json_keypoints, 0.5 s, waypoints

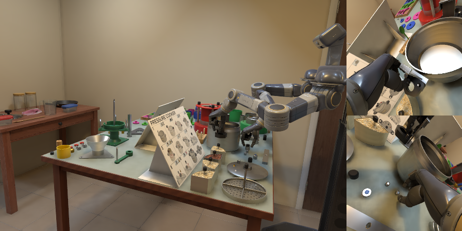R 391 33 49, 0 0 -100, 100 5 0, 15, tips 15 26 125, 15 68 125, 6 43 74, -10 40 66, -22 39 60. L 562 133 141, 0 0 -100, -89 46 0, 11, tips 15 -28 124, 15 -65 125, 7 -43 69, -10 -41 63, -21 -39 58. Base. Camera 327 1441 493, 35 -91 -21, -93 -37 4
{"right": {"points": [390.4, 33.0, 168.9, 373.5, 32.3, 48.9, 408.3, 34.2, 49.0], "thumb": [15.2, 25.6, 124.6], "index": [15.2, 67.9, 125.0], "middle": [6.4, 43.2, 74.3], "ring": [-10.0, 39.8, 66.2], "little": [-21.6, 39.0, 59.7]}, "left": {"points": [562.3, 133.2, 261.4, 548.8, 140.3, 141.4, 576.1, 126.1, 141.5], "thumb": [15.1, -28.3, 123.9], "index": [15.1, -65.4, 125.3], "middle": [6.7, -42.7, 69.3], "ring": [-9.9, -41.0, 63.3], "little": [-21.3, -39.1, 58.0]}, "base": [0.0, 0.0, 0.000]}

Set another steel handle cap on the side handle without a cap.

{"right": {"points": [391.0, 32.7, 162.4, 374.2, 32.0, 42.4, 408.8, 33.9, 42.5], "thumb": [15.3, 25.5, 124.6], "index": [15.6, 68.3, 125.9], "middle": [6.1, 43.2, 74.3], "ring": [-10.0, 39.9, 66.2], "little": [-21.1, 38.9, 60.0]}, "left": {"points": [562.1, 133.3, 270.7, 548.6, 140.5, 150.6, 575.9, 126.3, 150.7], "thumb": [14.7, -28.4, 124.0], "index": [15.0, -65.4, 125.2], "middle": [5.8, -42.6, 73.5], "ring": [-10.0, -39.9, 66.2], "little": [-21.2, -39.2, 59.4]}}
